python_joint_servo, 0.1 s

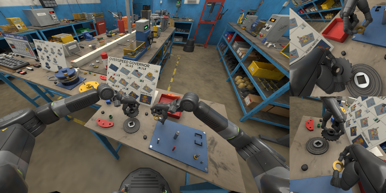R joints 37 41 -45 116 67 -67 20, 387 -68 76, -24 28 -93, 75 66 0, 15, tips 17 26 106, 17 67 108, 6 45 63, -10 43 56, -22 42 51. L joints 65 43 -76 101 84 -53 -1, 443 79 66, -17 -11 -98, -56 83 0, 19, tips 17 -23 107, 17 -69 108, 7 -45 63, -10 -42 56, -22 -42 51. Torso joints 382. Base. Head 0 45. Camera 75 1 577, 70 0 -71, 0 -100 0
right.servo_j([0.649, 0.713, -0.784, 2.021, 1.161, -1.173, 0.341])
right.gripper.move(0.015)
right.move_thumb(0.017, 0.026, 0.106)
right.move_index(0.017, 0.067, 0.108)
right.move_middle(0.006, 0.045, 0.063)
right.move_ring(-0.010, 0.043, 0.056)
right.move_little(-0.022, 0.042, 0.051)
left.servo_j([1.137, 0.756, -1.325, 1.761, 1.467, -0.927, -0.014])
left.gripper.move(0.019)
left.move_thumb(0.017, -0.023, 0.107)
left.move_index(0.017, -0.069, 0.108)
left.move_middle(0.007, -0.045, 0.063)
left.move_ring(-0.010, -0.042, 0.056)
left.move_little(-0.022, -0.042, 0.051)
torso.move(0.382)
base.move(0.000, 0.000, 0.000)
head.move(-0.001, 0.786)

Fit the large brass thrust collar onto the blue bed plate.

right.servo_j([0.584, 0.918, -0.692, 2.138, 1.401, -1.171, 0.168])
right.gripper.move(0.000)
right.move_thumb(0.017, 0.031, 0.104)
right.move_index(0.018, 0.058, 0.104)
right.move_little(-0.021, 0.042, 0.051)
left.servo_j([1.163, 0.685, -1.371, 1.875, 1.301, -0.924, 0.265])
left.gripper.move(0.004)
left.move_thumb(0.018, -0.038, 0.101)
left.move_index(0.020, -0.053, 0.100)
left.move_ring(-0.010, -0.042, 0.057)
left.move_little(-0.021, -0.042, 0.051)
